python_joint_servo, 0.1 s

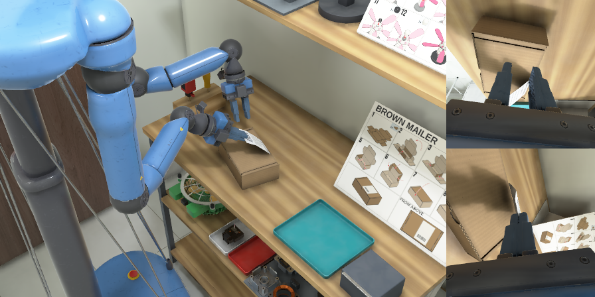R joints -40 -10 109 -43 -61 145, 486 -48 152, 82 -9 -57, 57 -6 82, 0. L joints -9 21 83 20 -101 -82, 545 62 134, -3 -34 -94, 99 -10 0, 28. Torso joints 769. Base. Camera -145 -1256 1282, 32 69 -65, 89 -46 -5
right.servo_j([-0.699, -0.176, 1.895, -0.743, -1.073, 2.524])
right.gripper.move(0.000)
left.servo_j([-0.164, 0.358, 1.448, 0.354, -1.770, -1.432])
left.gripper.move(0.028)
torso.move(0.769)
base.move(0.000, 0.000, 0.000)

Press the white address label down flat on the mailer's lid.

right.servo_j([-0.720, -0.199, 1.856, -0.775, -1.043, 2.589])
left.servo_j([-0.168, 0.357, 1.448, 0.353, -1.768, -1.429])
